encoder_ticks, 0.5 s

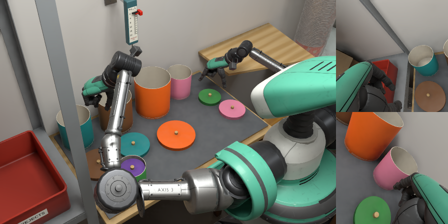R joints 48 48 -34 91 65 -68 -7, 579 -248 113, 2 2 -100, 86 51 3, 70, tips 15 -12 123, 15 101 125, 6 43 74, -10 40 66, -21 39 59. L joints 112 68 -79 108 70 -101 64, 481 337 354, 0 -1 -100, -85 -53 0, 11, tips 15 -28 124, 15 -65 126, 7 -44 75, -10 -40 66, -22 -39 59. Torso joints 314. Base. Camera -294 696 1111, 57 -46 -68, -61 -79 3
2595,2589,1657,3081,2788,1270,1970,70,15,-12,123,15,101,125,6,43,74,-10,40,66,-21,39,59,3324,2824,1151,3277,2849,895,2781,11,15,-28,124,15,-65,126,7,-44,75,-10,-40,66,-22,-39,59,314,0,0,2048

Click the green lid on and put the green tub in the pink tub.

2520,2572,1633,3101,2583,1340,2218,57,15,1,124,15,94,125,6,43,74,-10,40,66,-21,39,59,3324,2825,1151,3280,2847,896,2782,11,15,-28,124,15,-65,126,6,-44,75,-10,-40,65,-21,-39,59,314,0,0,2048
